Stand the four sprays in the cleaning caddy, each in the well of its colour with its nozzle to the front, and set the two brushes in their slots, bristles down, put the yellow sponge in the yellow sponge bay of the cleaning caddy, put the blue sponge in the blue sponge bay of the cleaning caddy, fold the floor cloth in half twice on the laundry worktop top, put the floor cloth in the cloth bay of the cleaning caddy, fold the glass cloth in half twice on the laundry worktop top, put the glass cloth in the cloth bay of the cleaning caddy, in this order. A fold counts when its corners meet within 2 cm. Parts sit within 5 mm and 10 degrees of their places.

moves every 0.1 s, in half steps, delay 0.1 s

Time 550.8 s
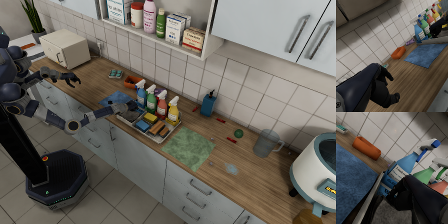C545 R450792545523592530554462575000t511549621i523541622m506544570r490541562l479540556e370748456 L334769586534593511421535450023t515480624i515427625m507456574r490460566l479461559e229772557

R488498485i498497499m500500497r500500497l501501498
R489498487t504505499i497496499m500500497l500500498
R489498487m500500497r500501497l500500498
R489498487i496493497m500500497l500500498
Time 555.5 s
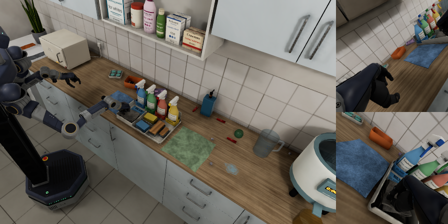C545 R434789530502600503559497581000t509546621i521547624m506544570r490541562l479540556e372741444 L334769586534593511421535450023t515480624i515427625m507456574r490460566l479461559e229772557

R498516499t504506499i501493497m500500498r500500499l500500499
Rt504509498i500491496m500500497r500500497l500500498
R498496499t504510498m500500497
R497482501501500498500t505508498i498497498m500500497r500500497l501501498
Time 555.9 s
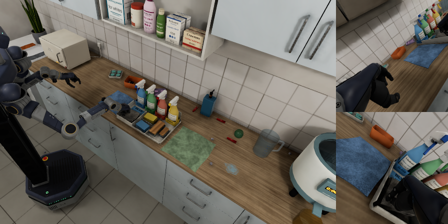C545 R434791530502600503559497581000t510548621i522540622m506544568r490541561l479540555e371743445 L334769586534593511421535450023t515480624i515427625m507456574r490460566l479461559e229772557

R499468502504500497500m500500497r500501497l501501498
R501454503504500497500t505507498i498497498m500500497l500501498e508480493
R501446503505500496500m500500497r500501498l500500498e509478491
R503438508510500494500i497496498m500501498r500501498l500501498e505484491
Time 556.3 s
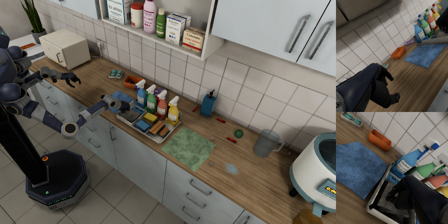C545 R434784531504600505559494581000t512551621i522541622m506544565r490541558l479541553e372741444 L334769586534593511421535450023t515480624i515427625m507456574r490460566l479461559e229772557

R506436510514500491500t504505498i496499499m500501498e504490493
R506446510512500490500i497497499r499501499l500501499e504490493
R503462506508500493500i499495498e502494496
R499480502t506500500i500500501m500500498r499501499l500501499
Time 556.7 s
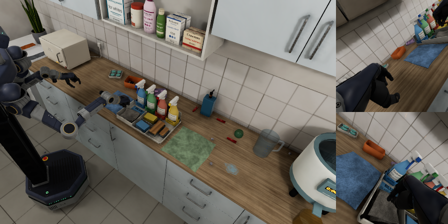C545 R436772533510599513558483580000t508551621i519543623m506545563r490542556l478542551e373738441 L334769586534593511421535450023t515480624i515427625m507456574r490460566l479461559e229772557

Rt506492503i499508503m500499502r500500502l500499502
Rt505493503m500498506r500499505l501498504
Rm500498508r500498507l501498506
Rt505495502i500506502m500499507r500498506l501498505
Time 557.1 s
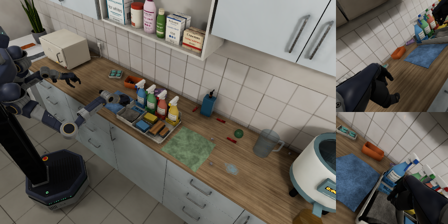C545 R436770533511598514558482579000t508548622i519545624m506544567r490542559l478540554e373738441 L334769586534593511421535450023t515480624i515427625m507456574r490460566l479461559e229772557

Rm500500505r500499505l500499504
Ri501506502
Rt504495502m500500502l500500502
hold
hold
